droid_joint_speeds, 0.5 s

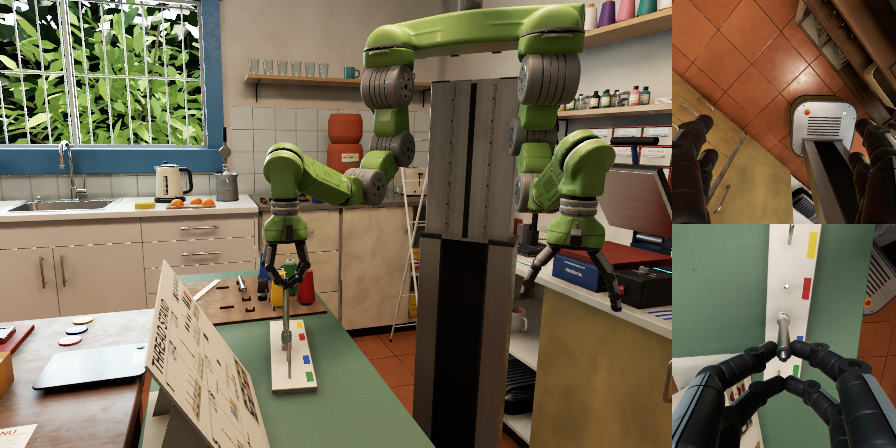R joints 9 -12 55 66 126 141 -17, 486 -256 180, 1 1 -100, -69 72 1, 9, tips 18 -12 147, 18 13 147, -18 6 144, -18 -6 144. L joints 18 -40 66 89 65 -154 137, 358 288 207, 0 0 -100, 0 -100 0, 126, tips 18 74 147, 18 -74 147, -18 -74 147, -18 74 147. Torso joints 840. Base. Camera 1263 288 484, -86 -47 -18, -48 88 1

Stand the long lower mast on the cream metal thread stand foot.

[0.06, 0.20, -0.38, 0.28, -0.16, 0.18, 1.85, 1.00, 0.000, 0.000, 0.000, 0.000, 0.000, 0.000, 0.000, 0.000, 0.000, 0.000, 0.000, 0.000, 0.00, 0.00, 0.00, 0.00, 0.00, 0.00, 0.00, 0.00, 0.000, 0.000, 0.000, 0.000, 0.000, 0.000, 0.000, 0.000, 0.000, 0.000, 0.000, 0.000, 0.000, 0.000, 0.000, 0.000]
